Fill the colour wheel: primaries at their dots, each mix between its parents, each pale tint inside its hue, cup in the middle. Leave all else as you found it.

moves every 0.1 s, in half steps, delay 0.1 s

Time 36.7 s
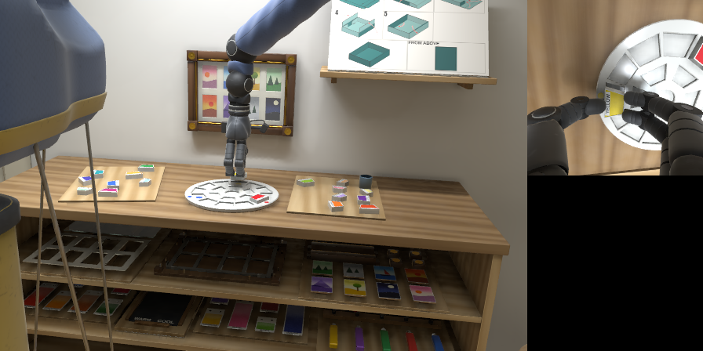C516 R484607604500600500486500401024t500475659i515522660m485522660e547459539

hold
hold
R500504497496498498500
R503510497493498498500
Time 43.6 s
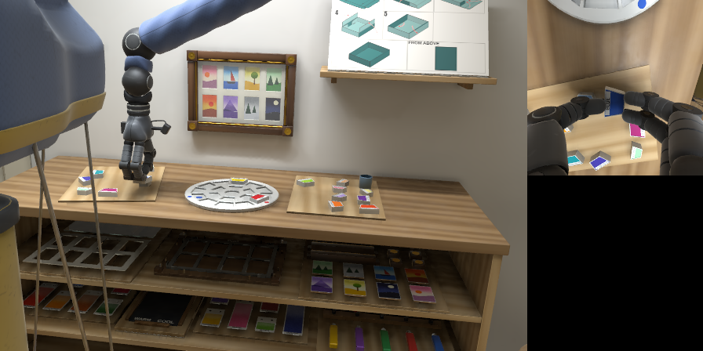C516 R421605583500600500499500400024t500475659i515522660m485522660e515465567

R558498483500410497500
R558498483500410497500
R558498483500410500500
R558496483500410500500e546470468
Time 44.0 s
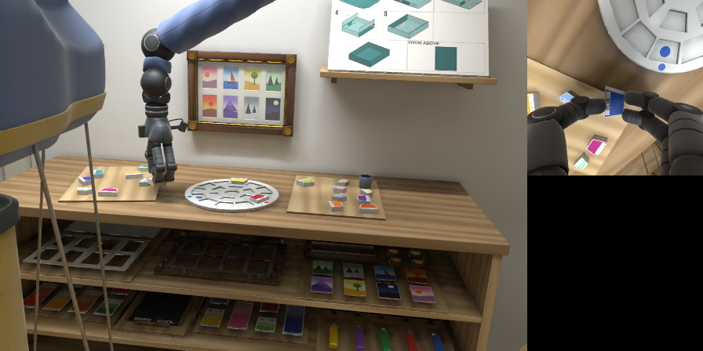C516 R434605580499600500560500420024t500475659i515522660m485522660e524460561

R560496482500410500500e540466470
R557496481500408497500e536470471
R558498483500410497500e539476465
R556500483500410500500e539476465
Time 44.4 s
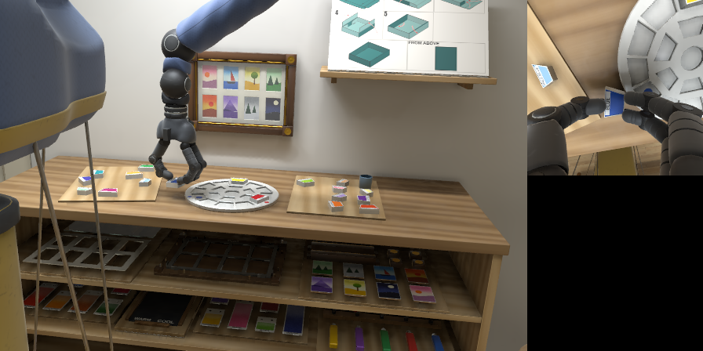C516 R447605576500600500596500473024t500475659i515522660m485522660e531453555

R556500483500412500500e539484463
R551498487500422500500e550514454
R544506484499434498500e563556441
R528500493502458499500
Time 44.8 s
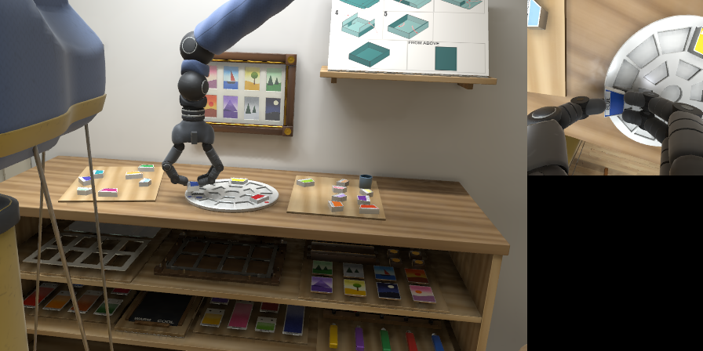C516 R458605574499600499596501529024t500475659i515522660m485522660e542455545

R511506494502480499500e527538473
R499502498e516532482
Re513530484
hold
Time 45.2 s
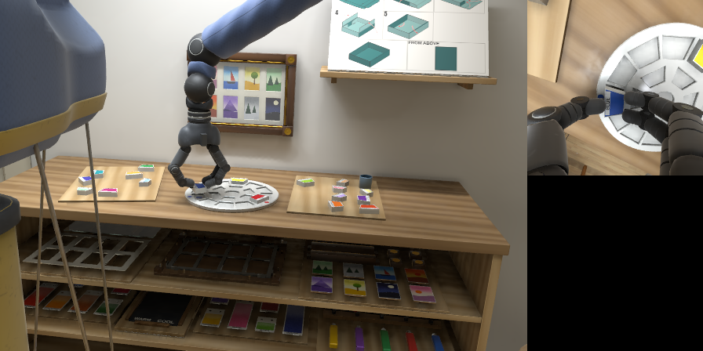C516 R459606573499600500593501538024t500475659i515522660m485522660e545462541

hold
hold
R499498498
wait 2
R497504497499500496500
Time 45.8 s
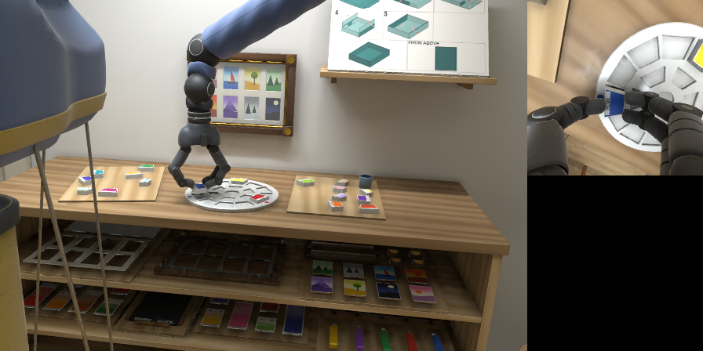C516 R459606573499600500593501537024t500475659i515522660m485522660e546462541

R499510496
R499514496499500496500
R500514497
R499510498
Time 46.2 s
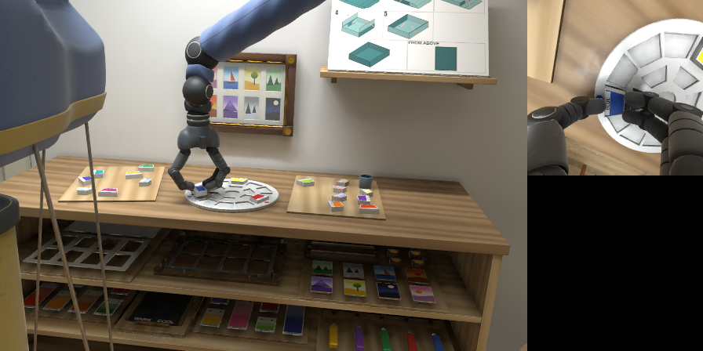C516 R460609572502600499593498537024t500475659i515522660m485522660e543464543

R499506498t500505498i500496499
R499502498t500502499i500499499m500499499
R499500498t500499500i500501500m500501500
Rt500498500i500502500m500502500
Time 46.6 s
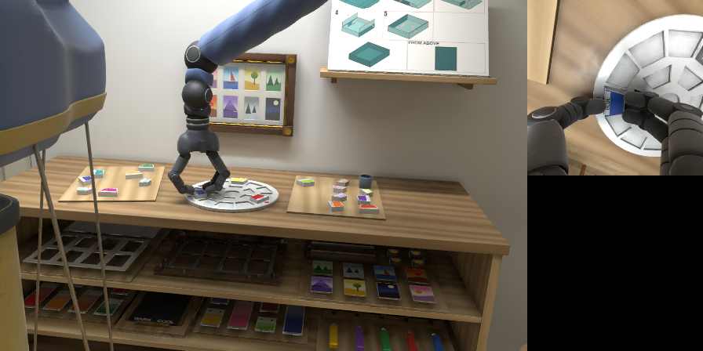C516 R460611572502600499593498537025t500475659i515522660m485522660e543465543

Rt500496500i500504500m500504500
Rt500497500i500504500m500504500
hold
hold
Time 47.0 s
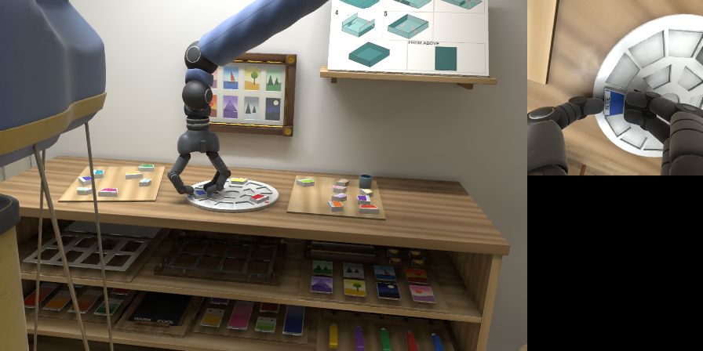C516 R460611572502600499593498537032t500472658i515526660m485526660e543465543

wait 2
R496494498t500499500i500502500m500502500
R499488498
R502476499
R510466497
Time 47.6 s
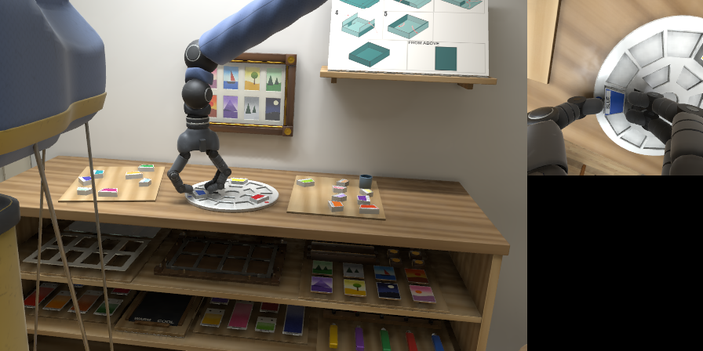C516 R460609572502600499593498537035t500471658i515528660m485528660e544464543

R535466492500504500500
R564474486500506500500
R600484483500510500500
R623492479501512502500e579488391
